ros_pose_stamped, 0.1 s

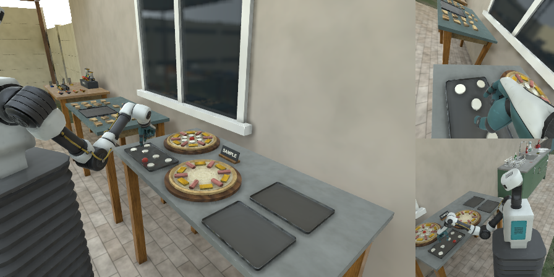R 588 -131 79, -5 15 -99, 95 30 0, 30, tips 15 16 125, 15 78 125, 6 43 74, -10 40 66, -21 39 60. Base. Camera -453 -925 585, 87 35 -36, 37 -93 0
pose: {position: {x: 0.5876, y: -0.1308, z: 0.0793}, orientation: {x: -0.591, y: -0.803, z: -0.046, w: 0.066}}
gripper: {position: 0.0299}
thumb: {thumb_x: 0.0148, thumb_y: 0.0157, thumb_z: 0.1247}
index: {index_x: 0.0151, index_y: 0.0779, index_z: 0.1253}
middle: {middle_x: 0.0057, middle_y: 0.0434, middle_z: 0.0741}
ring: {ring_x: -0.0100, ring_y: 0.0401, ring_z: 0.0665}
little: {little_x: -0.0210, little_y: 0.0391, little_z: 0.0596}
base: {forward: 0.0000, left: 0.0000, turn_left: 0.000}

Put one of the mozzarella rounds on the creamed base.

pose: {position: {x: 0.6047, y: -0.1213, z: 0.0610}, orientation: {x: -0.568, y: -0.820, z: -0.040, w: 0.058}}
gripper: {position: 0.0294}
thumb: {thumb_x: 0.0153, thumb_y: 0.0156, thumb_z: 0.1247}
index: {index_x: 0.0149, index_y: 0.0777, index_z: 0.1253}
middle: {middle_x: 0.0057, middle_y: 0.0434, middle_z: 0.0743}
ring: {ring_x: -0.0099, ring_y: 0.0402, ring_z: 0.0662}
little: {little_x: -0.0215, little_y: 0.0391, little_z: 0.0597}
